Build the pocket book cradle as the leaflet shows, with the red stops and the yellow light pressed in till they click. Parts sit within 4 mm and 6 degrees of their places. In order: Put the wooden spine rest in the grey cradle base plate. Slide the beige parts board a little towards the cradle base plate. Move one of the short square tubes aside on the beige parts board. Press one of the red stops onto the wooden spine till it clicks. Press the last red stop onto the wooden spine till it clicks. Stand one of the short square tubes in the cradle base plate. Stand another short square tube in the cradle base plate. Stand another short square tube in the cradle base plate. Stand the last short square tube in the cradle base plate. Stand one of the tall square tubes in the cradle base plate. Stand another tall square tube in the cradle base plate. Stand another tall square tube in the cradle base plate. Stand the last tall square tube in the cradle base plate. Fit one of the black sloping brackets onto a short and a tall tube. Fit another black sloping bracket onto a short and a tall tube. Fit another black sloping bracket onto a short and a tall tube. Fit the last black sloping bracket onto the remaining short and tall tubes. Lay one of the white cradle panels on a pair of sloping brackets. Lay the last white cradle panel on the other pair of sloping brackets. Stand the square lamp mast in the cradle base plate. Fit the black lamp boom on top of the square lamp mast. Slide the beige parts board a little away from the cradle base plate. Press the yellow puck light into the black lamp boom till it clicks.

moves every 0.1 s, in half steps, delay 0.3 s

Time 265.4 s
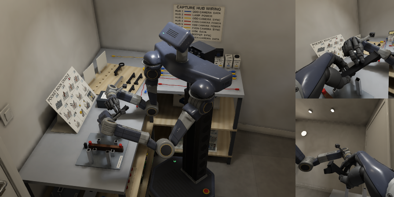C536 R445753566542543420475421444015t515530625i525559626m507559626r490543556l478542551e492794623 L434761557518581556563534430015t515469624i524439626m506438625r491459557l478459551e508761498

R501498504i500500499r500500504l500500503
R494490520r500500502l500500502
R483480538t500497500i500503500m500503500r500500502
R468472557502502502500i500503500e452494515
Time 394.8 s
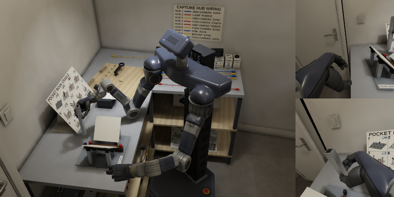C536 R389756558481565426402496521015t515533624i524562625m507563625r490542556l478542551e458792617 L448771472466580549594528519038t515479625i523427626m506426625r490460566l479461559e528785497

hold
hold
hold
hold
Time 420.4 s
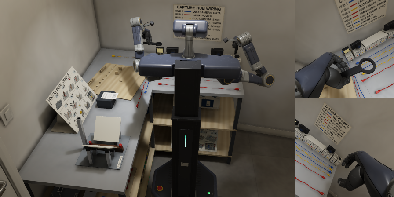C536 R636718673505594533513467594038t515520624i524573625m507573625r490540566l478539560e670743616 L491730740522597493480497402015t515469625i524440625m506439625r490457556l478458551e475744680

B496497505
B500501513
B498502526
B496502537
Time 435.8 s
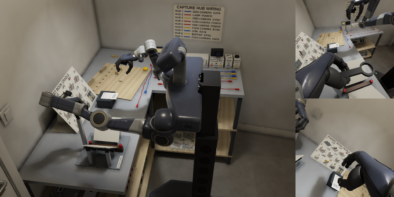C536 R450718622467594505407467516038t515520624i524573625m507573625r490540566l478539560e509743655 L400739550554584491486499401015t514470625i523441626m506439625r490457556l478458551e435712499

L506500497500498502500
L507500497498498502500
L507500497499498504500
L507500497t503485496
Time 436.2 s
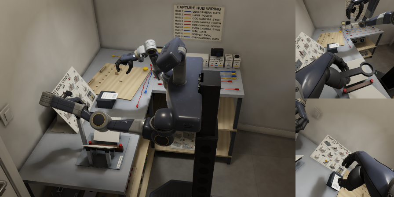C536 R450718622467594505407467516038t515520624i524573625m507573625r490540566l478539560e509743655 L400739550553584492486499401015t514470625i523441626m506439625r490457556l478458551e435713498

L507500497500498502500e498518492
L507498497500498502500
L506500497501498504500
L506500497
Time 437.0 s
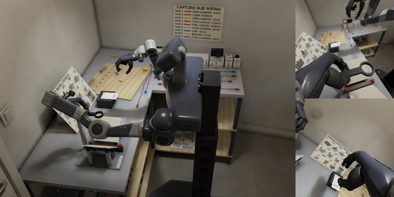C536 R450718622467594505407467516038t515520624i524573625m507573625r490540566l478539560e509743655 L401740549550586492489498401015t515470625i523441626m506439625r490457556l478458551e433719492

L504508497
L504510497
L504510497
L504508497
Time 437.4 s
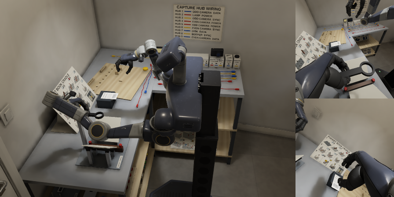C536 R450718622467594505407467516038t515520624i524573625m507573625r490540566l478539560e509743655 L402741549549587492490497401015t515470625i523441626m506439625r490457556l478458551e433721490

L504508497
L502508498
L502508498
L504510497
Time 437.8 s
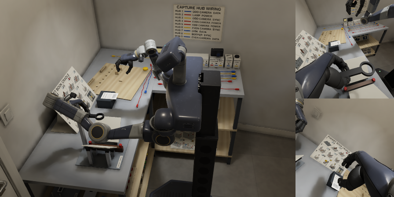C536 R450718622467594505407467516038t515520624i524573625m507573625r490540566l478539560e509743655 L402744550549587492490497401015t515470625i523441626m506439625r490457556l478458551e433723490

L504510497
L503508495
L504508497
L502510498
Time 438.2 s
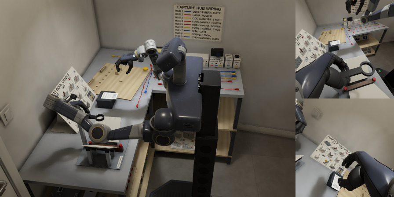C536 R450718622467594505407467516038t515520624i524573625m507573625r490540566l478539560e509743655 L402746550549587492490497401015t515470625i523441626m506439625r490457556l478458551e433724490

L502508498
L504508497
hold
hold
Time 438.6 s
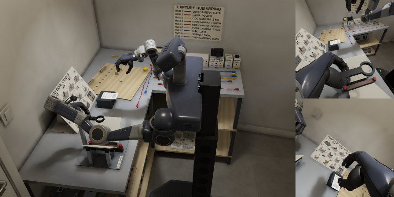C536 R450718622467594505407467516038t515520624i524573625m507573625r490540566l478539560e509743655 L402748549549587492490497401015t515470625i523441626m506439625r490457556l478458551e433725489

hold
Lt502488497i499507498m500504499
Lt501496499i500502499m500501499
Lt500501500i500499500m500499500
Lt500502500i500498500m500498500
Lt500503500i499497500m500497500
Lt500504500i500496500m500496500
Lt500505500i500492500m500494500r500500503l500502504
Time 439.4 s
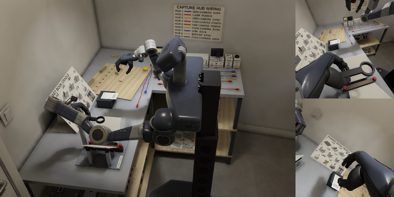C536 R450718622467594505407467516038t515520624i524573625m507573625r490540566l478539560e509743655 L402749549549587492490497401018t515471625i524439626m507438625r490457556l478458551e433726489

Lt500503500r500501503l500501503
Lr500502507l501502506
Lr500501504l501500503
L504496497r500501503l500500503
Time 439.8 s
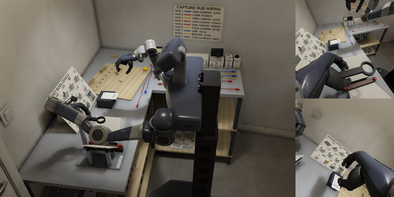C536 R450718622467594505407467516038t515520624i524573625m507573625r490540566l478539560e509743655 L402749549549587492490497401029t515476625i524433626m507432625r490458557l478459553e433726489

L504476497r500500502l500500502
L503452493500498502500t500503499i500497499m500497500
L508438476501494506500m500496500r500500502
L513434451504488509500t500503500i500497500r500500502l500500501e496496438
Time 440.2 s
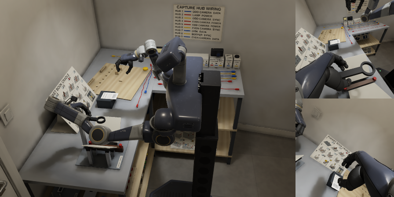C536 R450718622467594505407467516038t515520624i524573625m507573625r490540566l478539560e509743655 L402748549549587492490497401031t515477625i524430626m507431625r490459562l478460557e433726489

L517442421505480513500e504516404
L522452402505474515500r500500502e516522381
L525458395505474517500l501501501e529508368
L527460395505474517500e538494372
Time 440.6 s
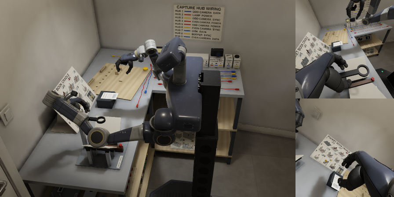C536 R450719622467594505407467516038t515520624i524573625m507573625r490540566l478539560e509743655 L403735543544590496496498400038t515480624i524427625m507427625r490459565l478460559e433724482

L527458397505474515500e546496389
L525458399505474515500e549502407
L525460399505474517500e559496407
L525460397505474517500e564488412
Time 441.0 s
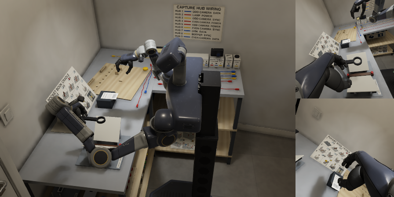C536 R450718622467594505407467516038t515520624i524573625m507573625r490540566l478539560e509743655 L406728523533594507514502401039t515480625i524427626m507427625r490459566l479461560e438726455

L525458397505474517500e565498426
L525458399505474517500e564504439
L525460399503472518500e561502447
L525460399503472518500e562502453
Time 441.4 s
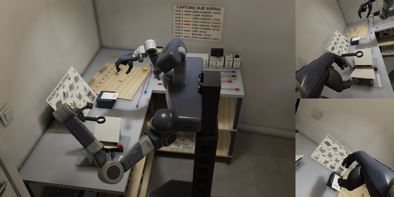C536 R450718622467594505407467516038t515520624i524573625m507573625r490540566l478539560e509743655 L411718499516597517536511407039t515480625i524427626m507427625r490459566l479461560e451725433

L526460401505474517500e561504460
L526462401505474517500e562500464
L524462402503474518500e576490461
L524460404503474518500e577484465
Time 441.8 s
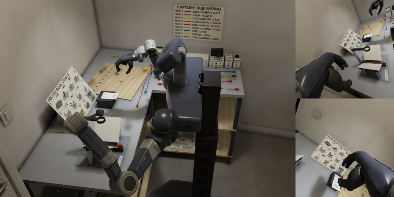C536 R450718622467594505407467516038t515520624i524573625m507573625r490540566l478539560e509743655 L415709477498597523552520417039t515480625i524427626m507427625r490459566l479461560e465726421

L522466416503478514500e559490476
L516474438502484512500
L508486466501490506500
L504496489500496502500
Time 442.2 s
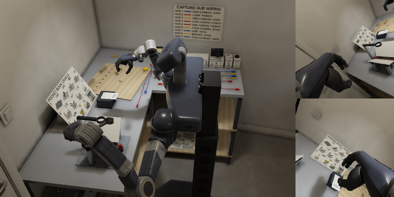C536 R450718622467594505407467516038t515520624i524573625m507573625r490540566l478539560e509743655 L419701455481595524564531430039t515480625i524427626m507427625r490459566l479461560e481725412

hold
hold
hold
hold
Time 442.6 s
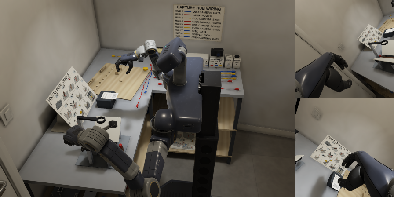C536 R450718622467594505407467516038t515520624i524573625m507573625r490540566l478539560e509743655 L420698449475594524567534434039t515480625i524427626m507427625r490459566l479461560e486725411

L503498504
hold
L503498504
hold
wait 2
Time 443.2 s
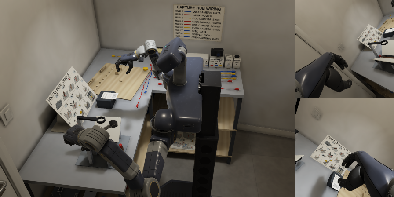C536 R450718622467594505407467516038t515520624i524573625m507573625r490540566l478539560e509743655 L420698449475594524567534434039t515480625i524427626m507427625r490459566l479461560e486725411

B500497500
B501488500
B501475500
B502462499
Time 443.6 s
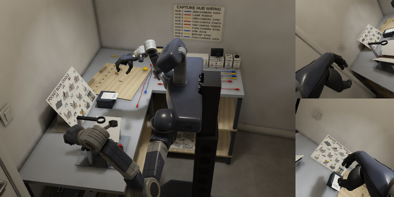C536 R450718622467594505407467516038t515520624i524573625m507573625r490540566l478539560e509743655 L420698449475594524567534434039t515480625i524427626m507427625r490459566l479461560e486725411

B502451499
B503443499
B503439499
B503438499
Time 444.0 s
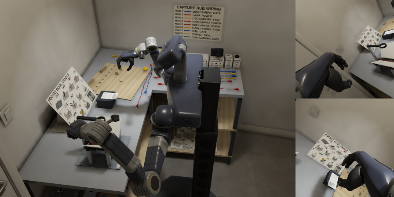C536 R452718633467594506407467516038t515520624i524573625m507573625r490540566l478539560e510743664 L422698461476594524567534434039t515480625i524427626m507427625r490459566l479461560e487724420

B503440499
B503444499
B502452499
B501462500
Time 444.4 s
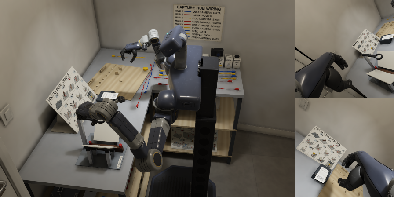C536 R456718661467594505407467516038t515520624i524573625m507573625r490540566l478539560e514743690 L425698489476594524567534434039t515480625i524427626m507427625r490459566l479461560e490725446

B501474500
B501487500
hold
hold
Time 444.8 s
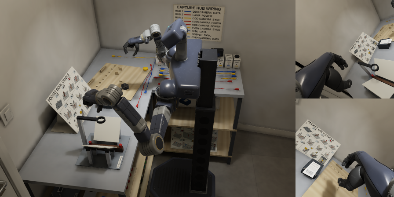C536 R459719682467594505407467516038t515520624i524573625m507573625r490540566l478539560e517743712 L428698510475594523566534433039t515480625i524427626m507427625r490459566l479461560e493725468

hold
hold
hold
L503498506
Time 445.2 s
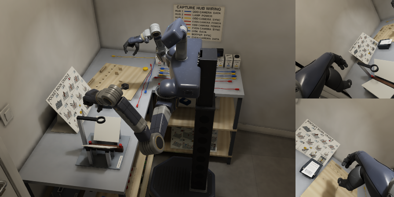C536 R458718681467594506407467516038t515520624i524573625m507573625r490540566l478539560e517743715 L427698509476594524567534434039t515480625i524427626m507427625r490459566l479461560e493725471

hold
hold
hold
R490520524504502497500t500498500i500502500m500502500e531510502
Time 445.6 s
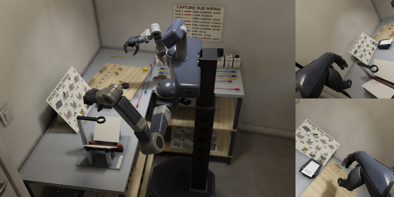C536 R459718682467594506407467516038t515520624i524573625m507573625r490540566l478539560e517743715 L428698511476594524566534433039t515480625i524427626m507427625r490459566l479461560e493725471

R475540550507504493500t500496500i500504500m500504500e563512508
R468554565508506490500e562516502
R463558572510506490500e540526494
R461562573510506490500e524530489
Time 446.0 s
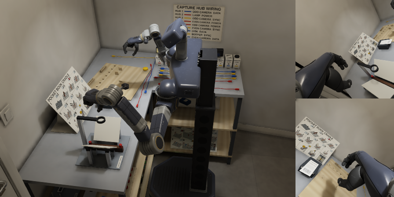C536 R457721685469595508407468517040t515520624i524574625m507574625r490540566l478539560e520744715 L427698510476594524566534434039t515480625i524427626m507427625r490459566l479461560e493725471

R461562571512508489500e512528489
R461562573512508489500
R461562573510506490500
R462562575512506489500
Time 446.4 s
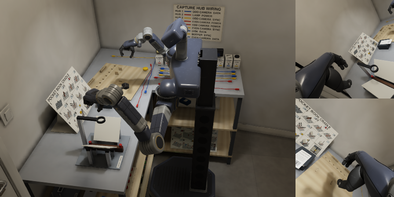C536 R449734701478596515405475519046t515517624i524577625m507577625r490540566l478539560e529749715 L428698510476594524566534433039t515480625i524427626m507427625r490459566l479461560e493725471

R462562575512508489500e486518489
R459562573512508489500
R459562571512506488500
R461562573512506488500
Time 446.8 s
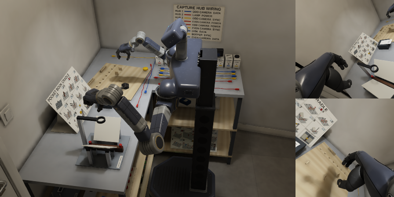C536 R441748717488596524404482522046t515517624i524577625m507577625r490540566l478539560e530753713 L428698510476594524566534433039t515480625i524427626m507427625r490459566l479461560e493725471

R461562573512506489500
R461562573512506489500
R459562571512506489500
R459562571512506489500e463486499
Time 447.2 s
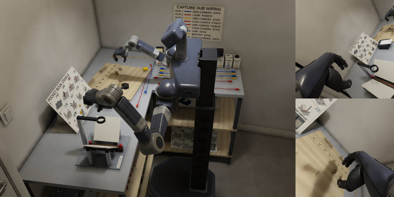C536 R432761733498595532404490526046t515517624i524577625m507577625r490540566l478539560e525755711 L427698510476594524566534433039t515480625i524427626m507427625r490459566l479461560e493725471

R459560573512508489500e459482498
R461560573513508491500e452484493
R464562564511506492500
R476562543507502495500
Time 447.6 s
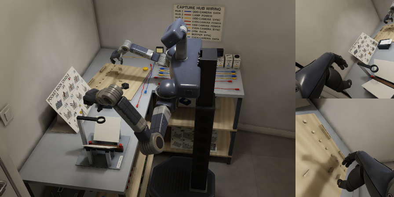C536 R425773747507592538404496529046t515517624i524577625m507577625r490540566l478539560e518753711 L427698510476594524566534433039t515480625i524427626m507427625r490459566l479461560e493725471

R490556520506500497500
R499534506
hold
R502500500500500502500
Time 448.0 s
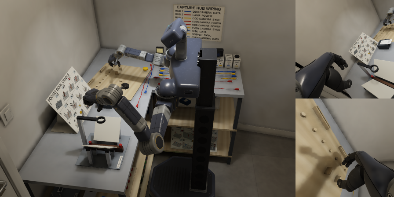C536 R418789762516589543406501533046t515517624i524577625m507577625r490540566l478539560e509751709 L427698510476594524566534433039t515480625i524427626m507427625r490459566l479461560e493725471

hold
R502502500
R500524500
R500546502
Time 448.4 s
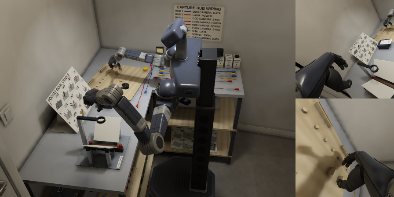C536 R417792762516588544406500533046t515517624i524577625m507577625r490540566l478539560e508752708 L428698510476594524566534433039t515480625i524427626m507427625r490459566l479461560e493725471

R500550500
R502542500500502502500
R502532500
R502526500
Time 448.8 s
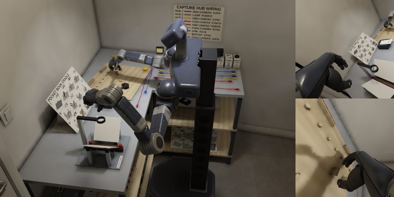C536 R417798762516588544406500533046t515517624i524577625m507577625r490540566l478539560e508754707 L427698510476594524566534433039t515480625i524427626m507427625r490459566l479461560e493725471

R502514500
hold
hold
Rt500505500i500496500m500496500
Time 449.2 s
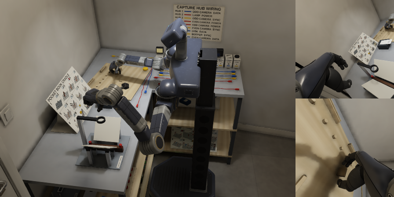C536 R417805762516588544406499534046t515517624i524577625m507577625r490540566l478539560e507757705 L428698510476594524566534433039t515480625i524427626m507427625r490459566l479461560e493725471

Rt500513500i500488500m500488500
Ri500488500
Rt500503500i500499500m500499500
R502498500t501508498i499497499m499497499r500500499l500501499
Rt502518494i499492497m499492496r500500497l501500497
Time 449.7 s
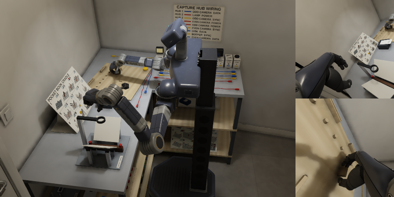C536 R417805762516588544406499534031t515524624i524570626m507570625r490540566l478539560e507757705 L428698510476594524566534433039t515480625i524427626m507427625r490459566l479461560e493725471

Rt502524492i499488497m499489496l501501497
R497498507r500500497
R492496512t502522493i498488497m500490497r500500497l501500498
R490498520t502523492i498488497m500493498l500500498
